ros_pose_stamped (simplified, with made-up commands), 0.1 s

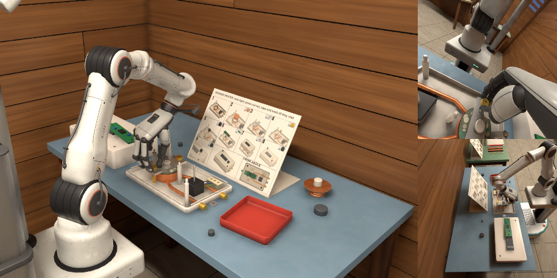R 438 175 77, 0 -1 -100, -99 13 0, 19, tips 22 47 177, 34 87 178, 9 88 178, -14 57 94, -30 56 84. Base. Camera -384 -929 787, 64 65 -41, 72 -70 2
pose: {position: {x: 0.4378, y: 0.1749, z: 0.0771}, orientation: {x: 0.660, y: -0.751, z: 0.001, w: 0.005}}
gripper: {position: 0.0194}
thumb: {thumb_x: 0.0218, thumb_y: 0.0468, thumb_z: 0.1768}
index: {index_x: 0.0339, index_y: 0.0869, index_z: 0.1782}
middle: {middle_x: 0.0092, middle_y: 0.0881, middle_z: 0.1783}
ring: {ring_x: -0.0141, ring_y: 0.0570, ring_z: 0.0938}
little: {little_x: -0.0303, little_y: 0.0556, little_z: 0.0845}
base: {forward: 0.0000, left: 0.0000, turn_left: 0.000}

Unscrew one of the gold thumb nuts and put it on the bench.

pose: {position: {x: 0.4387, y: 0.1748, z: 0.0773}, orientation: {x: 0.772, y: -0.635, z: -0.001, w: 0.002}}
gripper: {position: 0.0126}
thumb: {thumb_x: 0.0218, thumb_y: 0.0528, thumb_z: 0.1748}
index: {index_x: 0.0329, index_y: 0.0839, index_z: 0.1772}
middle: {middle_x: 0.0082, middle_y: 0.0811, middle_z: 0.1763}
ring: {ring_x: -0.0141, ring_y: 0.0570, ring_z: 0.0918}
little: {little_x: -0.0303, little_y: 0.0556, little_z: 0.0835}
base: {forward: 0.0000, left: -0.0001, turn_left: 0.000}
